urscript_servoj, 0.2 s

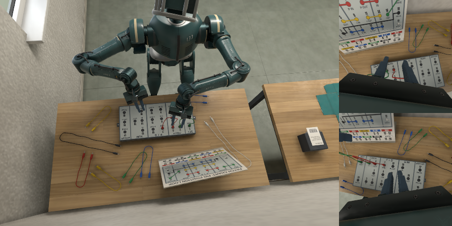R joints 85 65 -65 126 81 -85 40, 444 -227 273, 46 16 -87, 34 -94 1, 14. L joints 101 12 -88 86 76 -78 56, 545 -45 273, 46 -17 -87, -35 -93 -1, 38. Torso joints 369. Base. Camera 825 -157 1243, -33 8 -94, 11 99 4
servoj([1.4772, 1.1406, -1.1286, 2.2021, 1.4142, -1.4908, 0.6926]) # right
rq_move(224) # right
servoj([1.7641, 0.2068, -1.5362, 1.5043, 1.3279, -1.3618, 0.9709]) # left
rq_move(166) # left
set_torso([0.369])
set_base([0.000, 0.000, 0.0000])

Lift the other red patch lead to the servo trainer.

servoj([1.4760, 1.1431, -1.1286, 2.2023, 1.4143, -1.4891, 0.6914]) # right
servoj([1.7647, 0.2044, -1.5358, 1.5014, 1.3290, -1.3630, 0.9696]) # left
set_base([0.002, -0.008, 0.0001])
